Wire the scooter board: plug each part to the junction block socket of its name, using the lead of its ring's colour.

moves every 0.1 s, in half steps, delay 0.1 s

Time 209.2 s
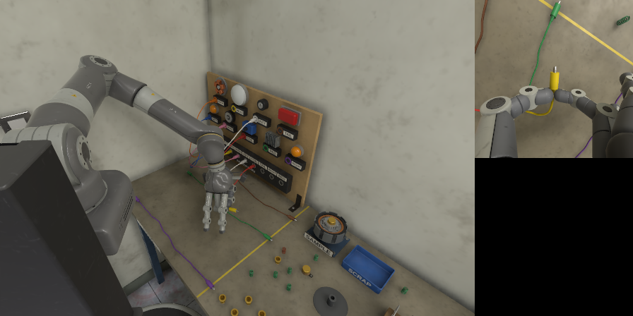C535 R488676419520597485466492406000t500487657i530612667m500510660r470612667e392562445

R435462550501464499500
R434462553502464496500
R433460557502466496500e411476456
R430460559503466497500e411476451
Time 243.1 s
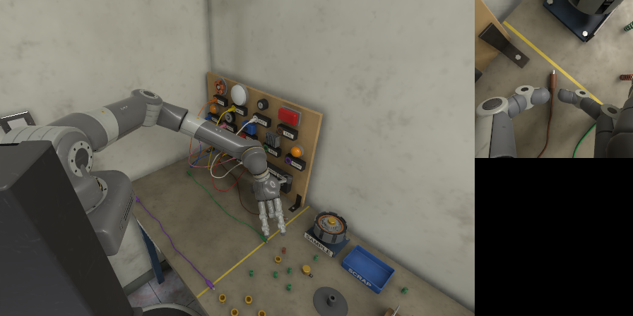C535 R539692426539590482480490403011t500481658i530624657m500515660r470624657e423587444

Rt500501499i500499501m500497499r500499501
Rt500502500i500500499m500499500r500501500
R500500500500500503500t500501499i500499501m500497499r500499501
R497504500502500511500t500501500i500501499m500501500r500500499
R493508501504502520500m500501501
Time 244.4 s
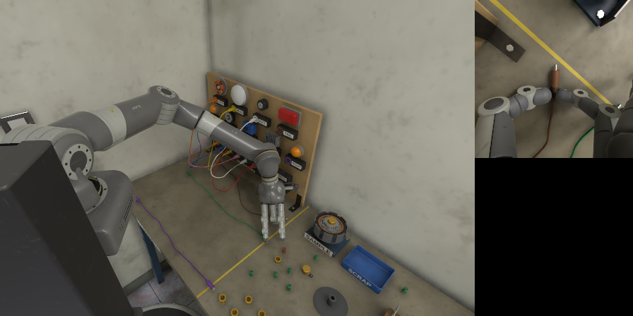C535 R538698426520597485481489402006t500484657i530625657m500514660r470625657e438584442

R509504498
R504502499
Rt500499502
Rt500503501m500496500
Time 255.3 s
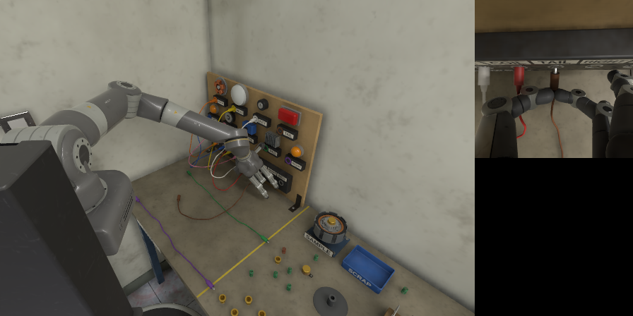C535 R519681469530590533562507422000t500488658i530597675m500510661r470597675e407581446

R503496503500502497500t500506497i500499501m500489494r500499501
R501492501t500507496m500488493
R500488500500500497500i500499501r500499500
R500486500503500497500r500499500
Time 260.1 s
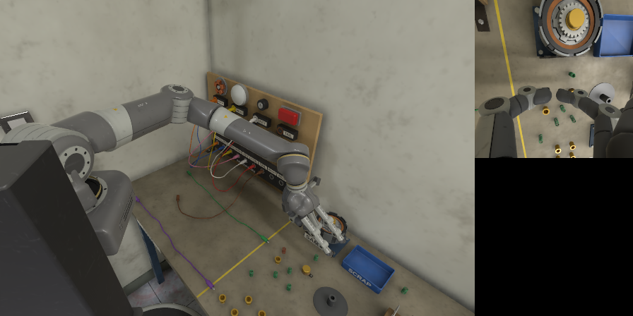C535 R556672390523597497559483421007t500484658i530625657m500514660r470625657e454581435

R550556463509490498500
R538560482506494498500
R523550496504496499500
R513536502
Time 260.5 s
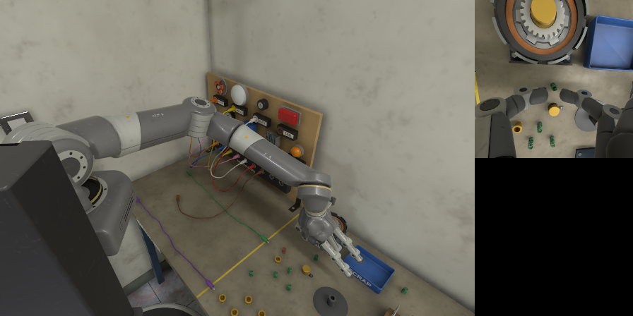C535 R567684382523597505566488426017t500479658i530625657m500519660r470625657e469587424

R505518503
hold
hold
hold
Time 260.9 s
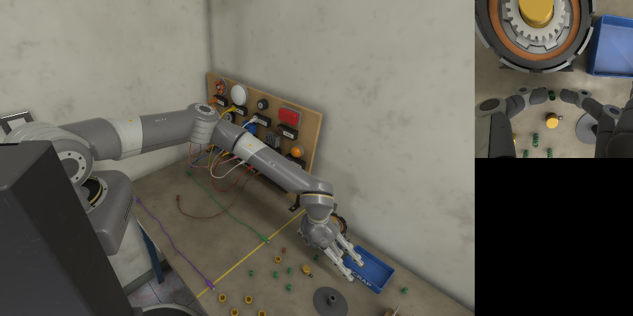C535 R569689382523597506567489426018t500479658i530625657m500519660r470625657e471590422

R491508492499502499500
R481518485
R484524488
R495526497
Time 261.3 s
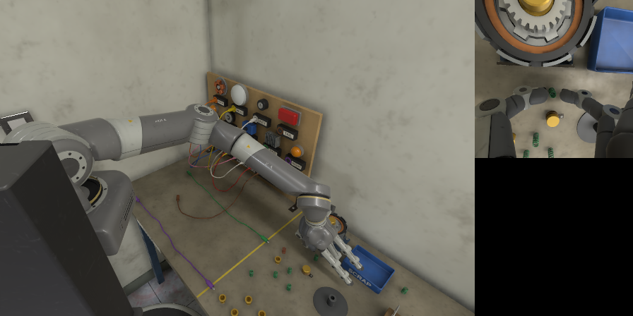C535 R567691380524597505566488426018t500479658i530625657m500519660r470625657e469591423

R500526500
R500520500
hold
R500502500
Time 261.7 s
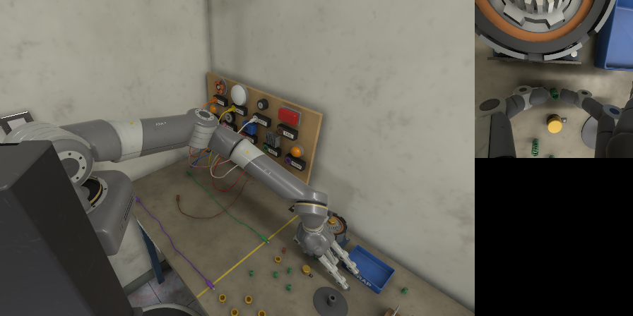C535 R566697380524597505566488426018t500479658i530625657m500519660r470625657e469595422

Rt500505500m500496500
Rm500495500
R500498500t500505500m500495500
Rt500501500i500499501m500498499r500499501
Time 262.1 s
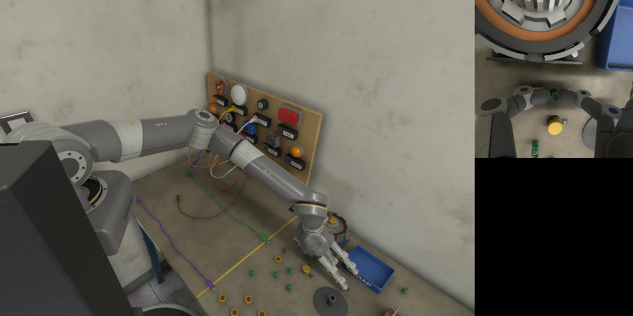C535 R566697380524597505566488426011t500482658i530625657m500516660r470625657e469595422

Rt500502498i500495505m500496497r500495505
Rt500504497i500493506m500493495r500493506
Ri500493506m500494496r500493506
Ri500492506m500494497r500492506
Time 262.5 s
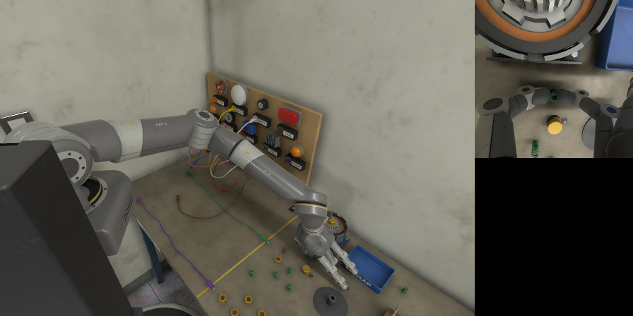C535 R566697380524597505566488426009t500483657i530621660m500515659r470621660e469595422

Ri500492506m500494498r500492506
Ri500492506r500492506
Ri500492505r500492505
R501498501t500504499i500492505r500492505
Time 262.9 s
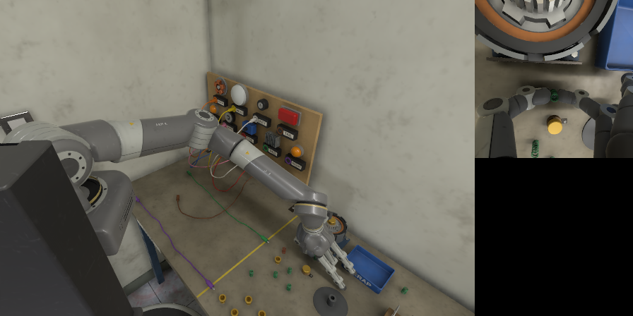C535 R566697380524597505566488426008t500483657i530612667m500515659r470612667e469595422

R512488508i500493505r500492505e501500499
R520476517i500492504r500492504
R510462518501498499500i500495503m500493497r500494503
R492450518t500504498i500500499r500496502
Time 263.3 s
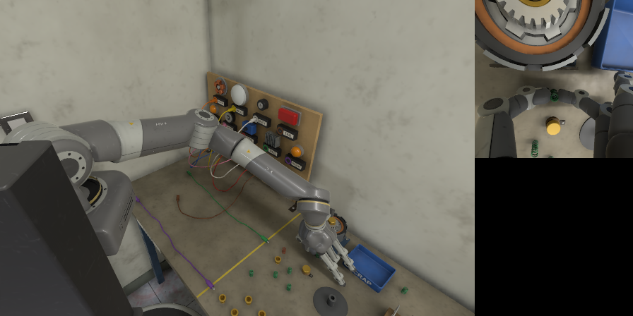C535 R569693382524597505566488426008t500484657i530602674m500515659r470601673e470592422

R466448530501502499500i500498501r500495502
R443452548503506497500
R431468555503518497500i500495502
R432482552504530499500
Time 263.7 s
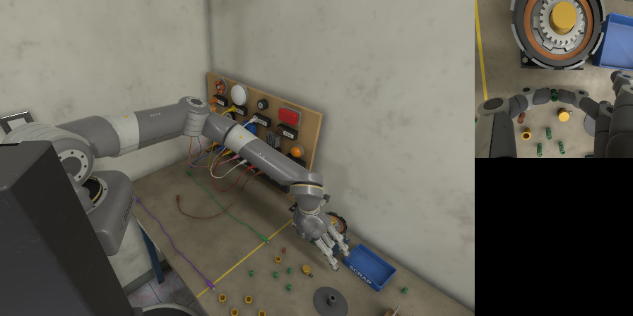C535 R562683389526596507564488424008t500484657i530600674m500515659r470597675e462586429

R437492550503536500500
R445496549503538500500i500497501r500499500
R450500552503538500500
R454500554503536500500e440486523
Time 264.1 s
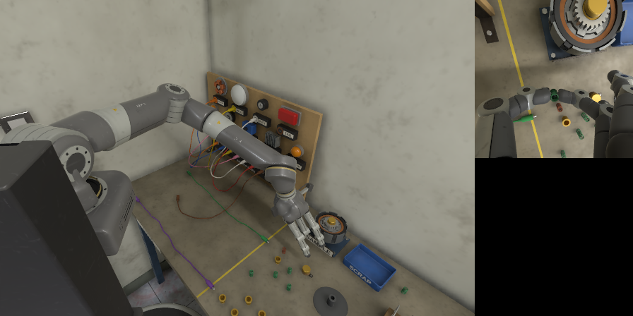C535 R548681400528596502543490410008t500484657i530596675m500515659r470595676e445580439

R460498557501536501500e445486519
R465500560500538503500e454488514
R471500563501538504500e464486511
R475502565501536504500
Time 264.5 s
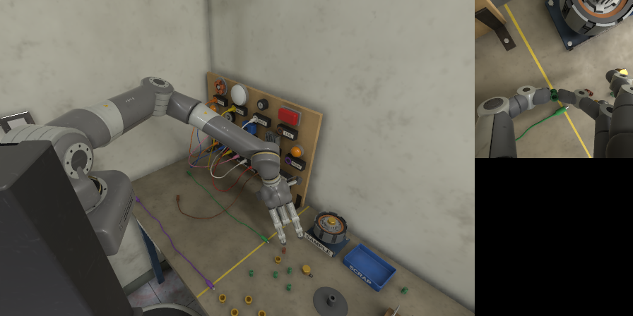C535 R539681412527596496515491402008t500484657i530595676m500515659r470594676e433577444

R479502567500536503500
R482502570498538504500
R481506578498538504500
R479514585498534504500
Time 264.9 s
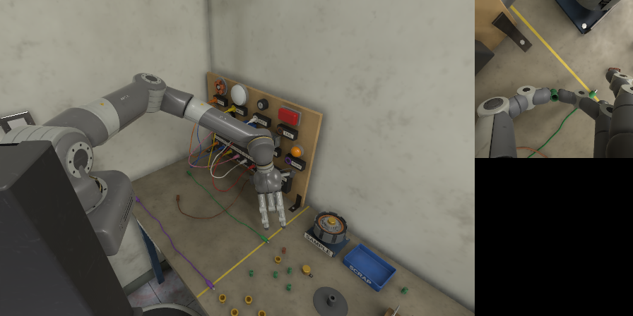C535 R533681427522597488487491401008t500484657i530594676m500515659r470594676e428575445

R476530585498522504500
R478542575498510504500
R486548550500504503500
R493546525
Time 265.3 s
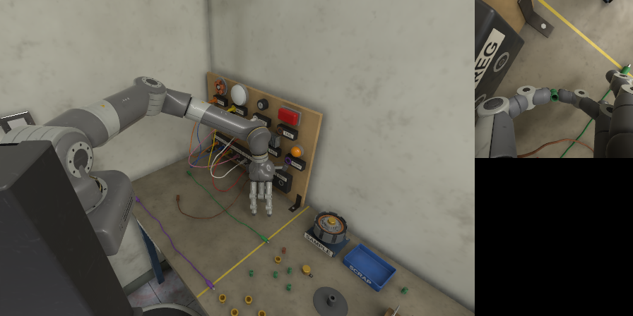C535 R528688446517597483470488405008t500484657i530594676m500515659r470594676e428580444

R497536508e502530496
R501524504
R501516501
R503510500500502500500t500503498m500495498
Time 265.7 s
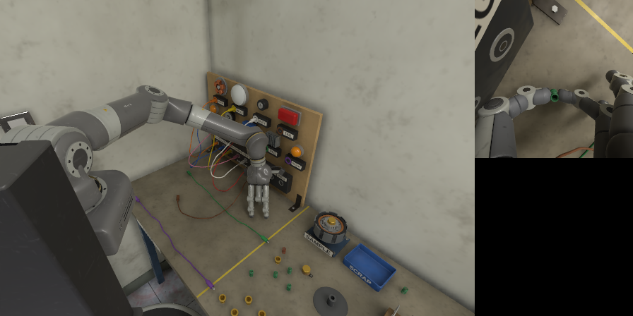C535 R527695448517597483470489405008t500484657i530594676m500515659r470594676e428585444

Rt500501499m500498499
Rt500499500m500501500
Rt500497500m500502500
Rt500496500m500503500
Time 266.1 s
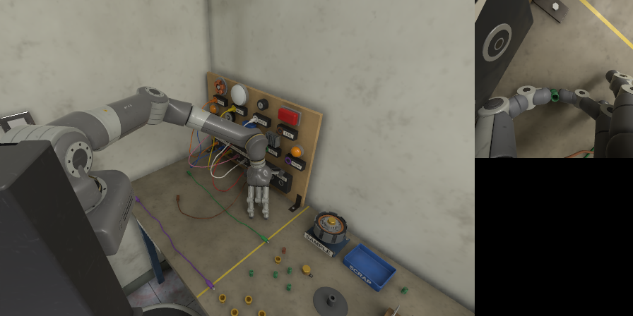C535 R527696448517597483470489405010t500484657i530594676m500516660r470595676e428585444

Rt500496500
Rt500495500i500502499r500502499
hold
Rt500495501r500502499
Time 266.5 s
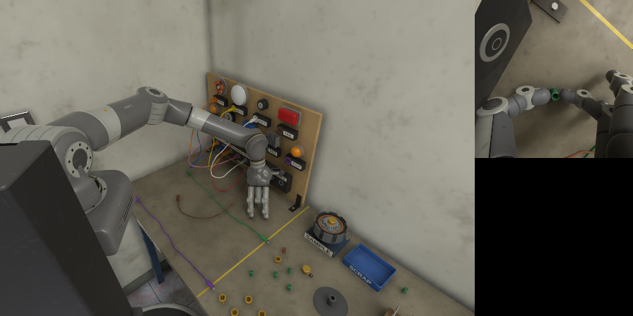C535 R527696448517597483470489405014t500482657i530595676m500519660r470595675e428585444

Rt500495501
R504498504t500495501r500501500
R504492504
R504482504t500495501
R504468504
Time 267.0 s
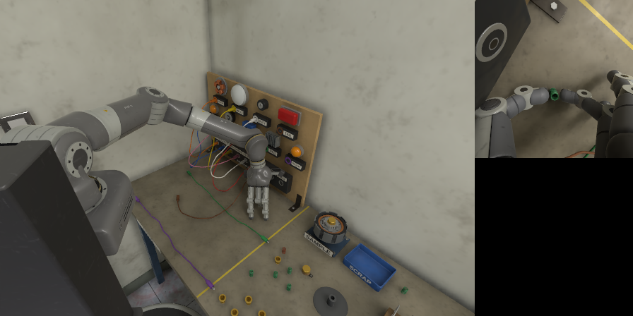C535 R527696448517597483470489405016t500480657i530596675m500519660r470598675e428585444

R504460504r500499500
R504472504t500496500
hold
hold
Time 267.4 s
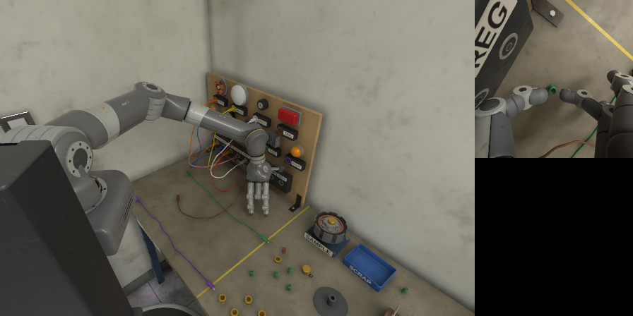C535 R526691448517597483470489405017t500478658i530596675m500519660r470597675e427582444

R503478500t500502501i500529481m500496500r500528482
R498460491t500504501m500495500
R482452468496504504500m500495500r500524484
R464458441490508506500t500505500
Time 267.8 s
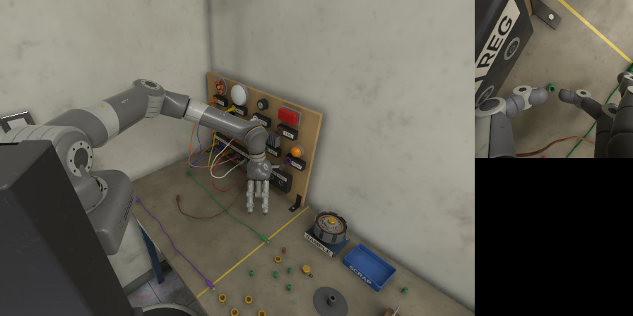C535 R526686447517597483470489405014t500479658i530616664m500516660r470616664e425578445

R454468423486514505500t500501499i500502498m500498499r500502498
R447480413480520507500t500502498i500497503m500496498r500497503
R445488410476524506500t500500499i500501500m500499500r500501500
R446494409476526503500t500501499i500498502m500497499r500499501e470514502
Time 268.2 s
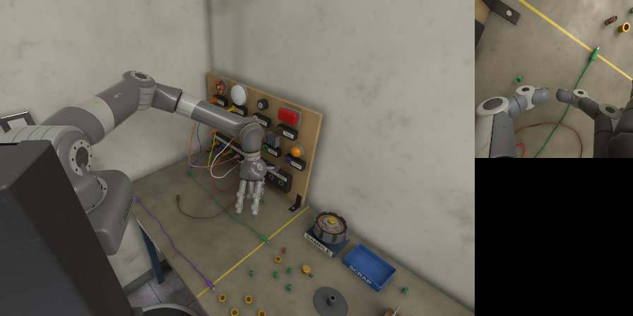C535 R517679431511595472461478410007t500482657i530624657m500513659r470624658e419573446

R443498409479524500500t500502501i500501499m500502501r500501499e462522502
R442500410483522496500i500501499r500501499
R439500410488520492500t500501501i500504496r500504496
R439502410492516488500
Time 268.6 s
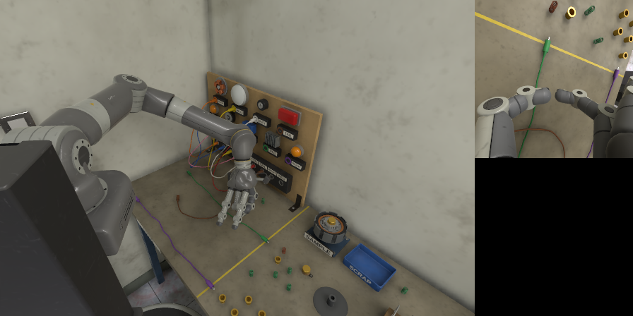C535 R503678408505590456444466424006t500484658i530622659m500513660r470622659e408577447

R437502411498514486500i500503497
R437502414502514485500i500504496
R437506414507512483500i500504496r500503497e441502494
R437508414507512483500e445504492
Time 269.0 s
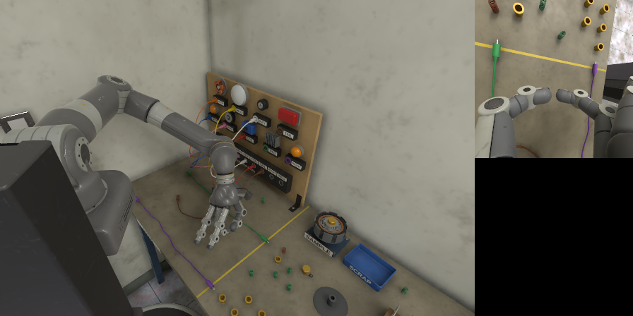C535 R491679391510589455434472431006t500484658i530622659m500513660r470622660e398577446

R437514414507510483500r500503497e455506492
R438522418508508488500e464518492
R448532429506504492500e475530493
R460540442505502493500e485538492
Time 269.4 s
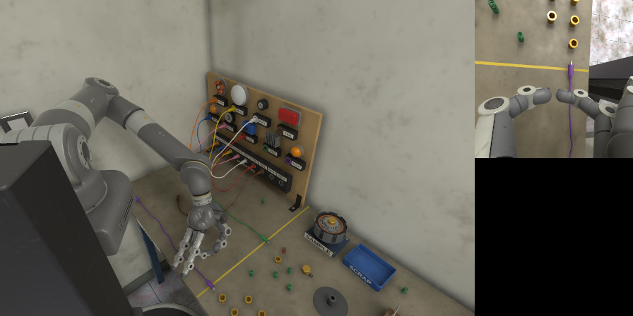C535 R477683372517590460426485434006t500484658i530622659m500513660r470621660e387579444

R475542463r500503497
R488536484
R496522496
Rr500503497
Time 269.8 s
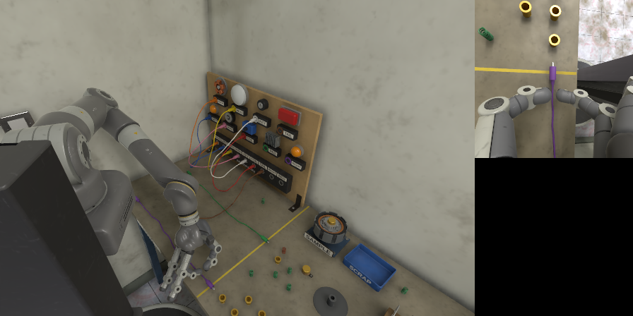C535 R471691363520590462425489435006t500484658i530622659m500513660r470620661e385587443

hold
Rr500503497
R500500500503500500500r500503497
R503504497509500508500r500506494
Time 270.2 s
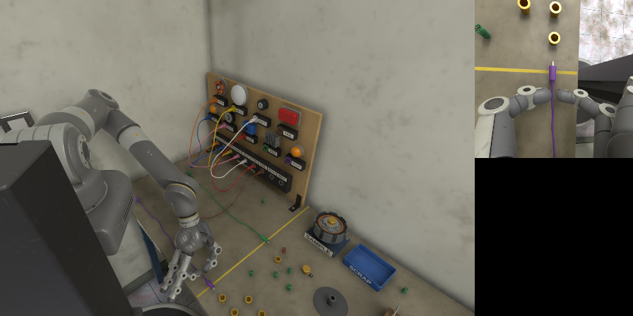C535 R471692363520590462425489435006t500484658i530622659m500513660r470618663e386587443

R503506495516498515500
R506508495520498517500r500507494
R506510495519498515500
R503516495514500509500r500503497
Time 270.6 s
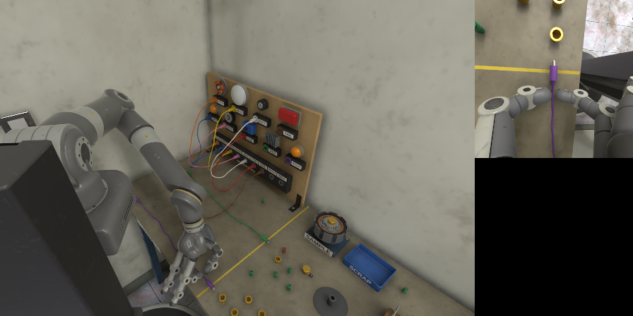C535 R472694363511596473427489433006t500484658i530622659m500513660r470620661e398588445

R503520497r500503497
R503518497r500503497
R505514493
R508508491
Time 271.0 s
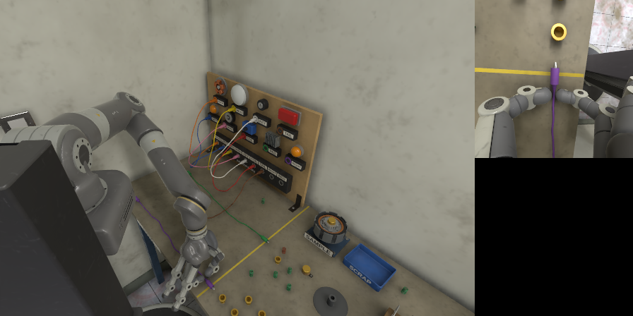C535 R473698362508597477427490432006t500484658i530622659m500513660r470621660e406591445

R509504492r500505496
hold
R501502499r500503497
Rt500503501i500503497m500496500
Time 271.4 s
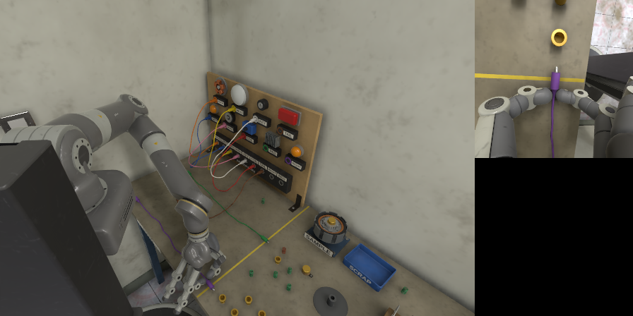C535 R474698361508597477427490432005t500485657i530622659m500513660r470625657e408592444

Rt500504501r500499500
Rm500495500
Rt500499500i500503497m500498499r500499501
R499502499499500501500t500501499i500501499m500495497r500498502
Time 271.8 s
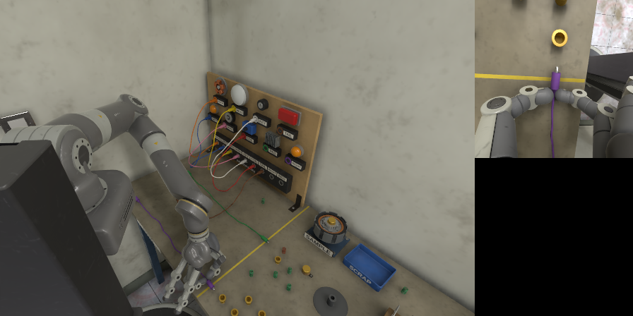C535 R474698361508597478427491432002t500487658i530621660m500512661r470624657e408592444

Ri500499501r500497503
Rt500503499i500498501m500494497r500494505
R499502499i500499501m500495498r500494505
Ri500499501r500494505
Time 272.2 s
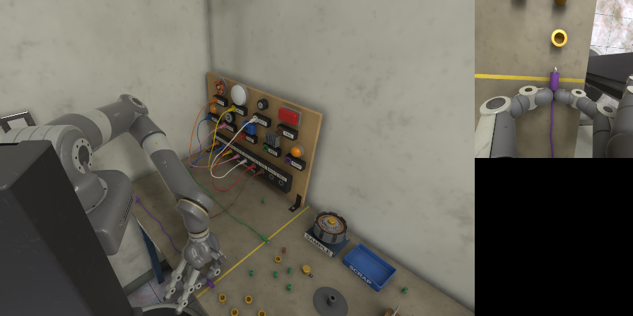C535 R474698360508597477427490432000t500487657i530619662m500510659r470620660e408592444

R500500500i500496503r500494505
R501484501i500498501r500495504
R503466503499500501500r500496503
R509444510496500504500t500503498i500496503m500495497r500495503e493464507
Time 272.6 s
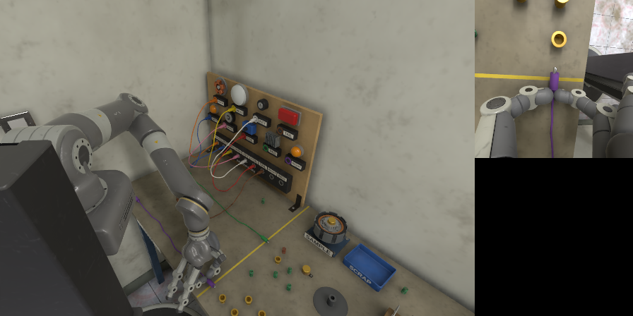C535 R474696361508597477427490432000t500487658i530616664m500510660r470614666e408591445

R519428521493500507500i500492505m500495498r500493504e491452508
R526420533491496511500t500504498m500494497r500492505e488450508
R534418542488490513500i500492505m500493496r500492505
R542422548485482516500t500505497i500492505m500492495r500492505
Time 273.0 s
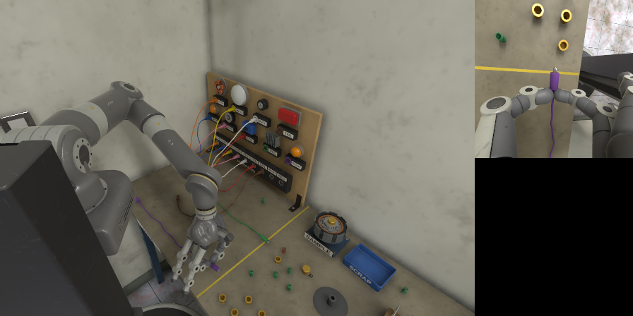C535 R479680366502596471430481431000t500487658i530609669m500510660r470607670e407582446

R546428552485478519500t500506497i500492505m500491495r500492504
R549432555486474520500i500492505m500490495
R552434558489472521500t500507496i500494503m500489494r500496502e514482501
R551440564493472522500r500497501
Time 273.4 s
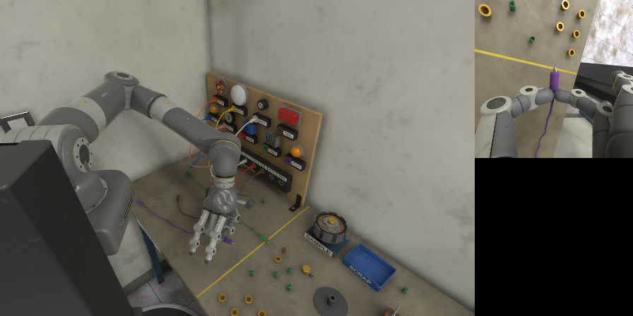C535 R488664378495592461446465423000t500487658i530600674m500510660r470598675e406574447

R551444567496472522500
R552448571499472520500i500497501r500498501
R549454574503470519500
R546466577508468515500e529470496
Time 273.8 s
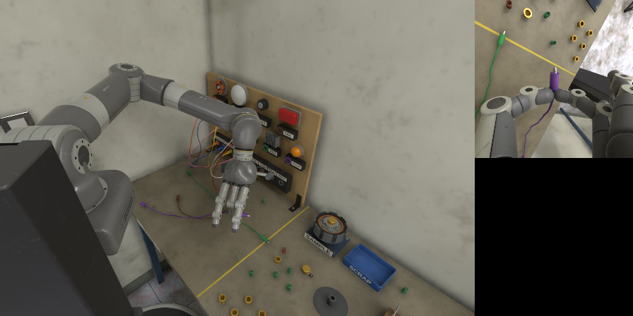C535 R499651393490590457470456415000t500487658i530596676m500510660r470596676e413567447

R545478578512470511500e526476496
R536492577517470507500e516478497
R530504570521470503500e509484498
R522516561523472499500e497494500
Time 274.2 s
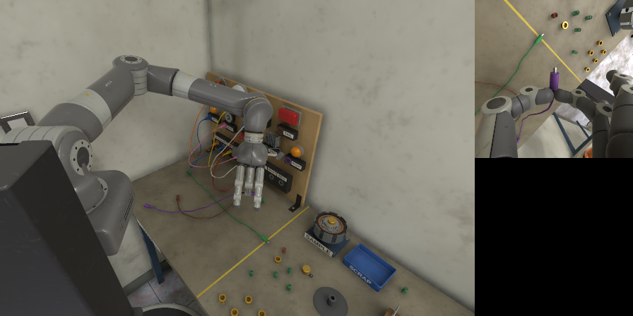C535 R508648410492593464495463407000t500487658i530595676m500510660r470595676e418561446

R516524555524472497500
R511528549524472494500
R509530543525474492500
R505530539525474489500
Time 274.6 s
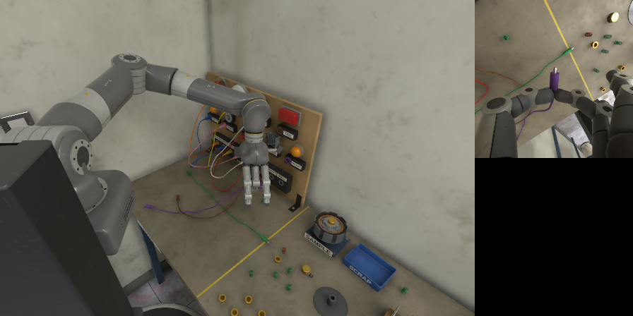C535 R512653422501598480515480403000t500487658i530595676m500510660r470595676e417560446

R505530536525474489500
R504532534525474489500
R504532531522476489500
R502532530522476489500e489518502
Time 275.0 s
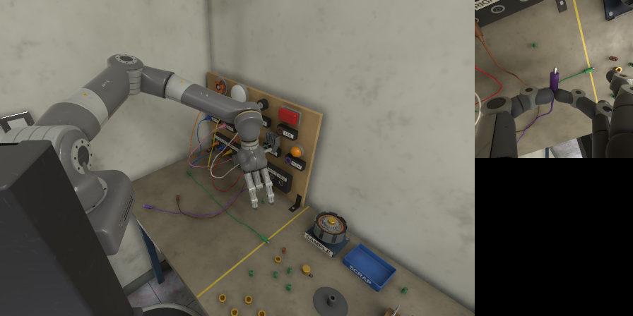C535 R513660431510599499534496406000t500487658i530595676m500510660r470595676e414561446

R502534530523474487500e491522502
R505536530522474486500e491522502
R508540536521476484500
R513546545522478483500
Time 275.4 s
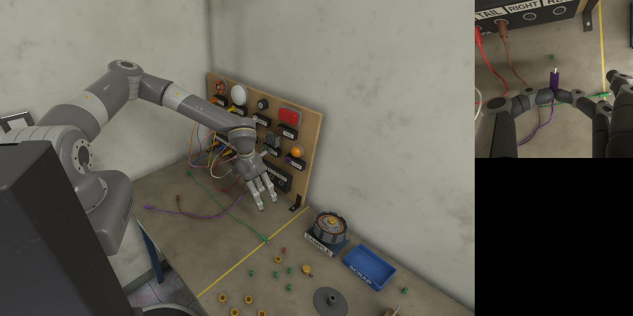C535 R515669440519596520554507416000t500487658i530595676m500510660r470595676e412567447

R521552551521480481500
R532548554516486485500
R538538552512492489500
R536524543
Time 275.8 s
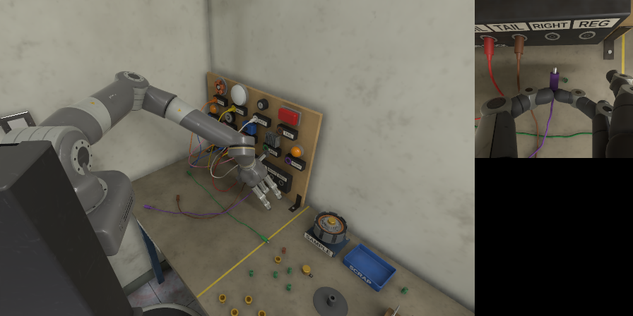C535 R521679452526590534564510424000t500487658i530595676m500510660r470595676e415576446

R526512530503500497500
R515504514
Rm500491495r500499500
Rt500504497i500499500m500494497
